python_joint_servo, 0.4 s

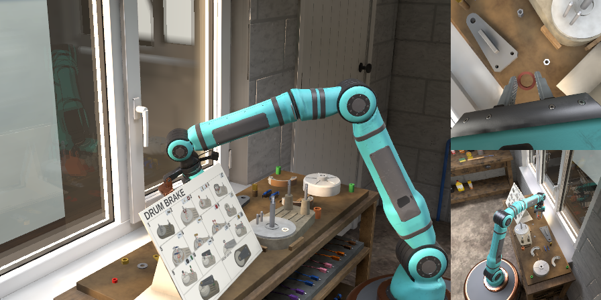R joints -36 22 88 -12 93 -25, 662 389 828, -19 -39 -90, -89 45 -1, 37. Base. Camera -383 1784 1564, 54 -78 -31, -82 -57 1
arm.servo_j([-0.637, 0.383, 1.528, -0.202, 1.628, -0.437])
arm.gripper.move(0.037)
base.move(0.000, 0.000, 0.000)

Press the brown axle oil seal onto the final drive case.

arm.servo_j([-0.627, 0.236, 1.568, -0.026, 1.785, -0.046])
arm.gripper.move(0.000)
